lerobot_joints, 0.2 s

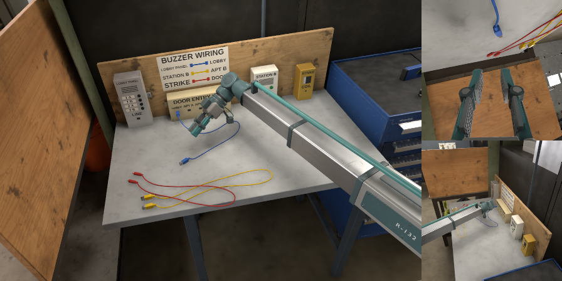R joints -23 91 219 219 56 -91 -74, 806 516 107, -33 76 -57, -95 -25 22, 26. Torso joints 574. Base. Camera -100 530 824, 76 -6 -65, -16 -98 -9
{"j1.pos": -22.5, "j2.pos": 91.3, "j3.pos": 219.4, "j4.pos": 219.4, "j5.pos": 55.5, "j6.pos": -91.4, "j7.pos": -74.2, "grip.pos": 27, "t1.pos": 574.3, "forward.pos": 0.0, "left.pos": 0.0, "turn_left.pos": 0.0}

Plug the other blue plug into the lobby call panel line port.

{"j1.pos": -25.3, "j2.pos": 92.4, "j3.pos": 219.6, "j4.pos": 219.6, "j5.pos": 43.8, "j6.pos": -94.6, "j7.pos": -85.9, "grip.pos": 27, "t1.pos": 574.3, "forward.pos": 0.1, "left.pos": 0.0, "turn_left.pos": 0.0}
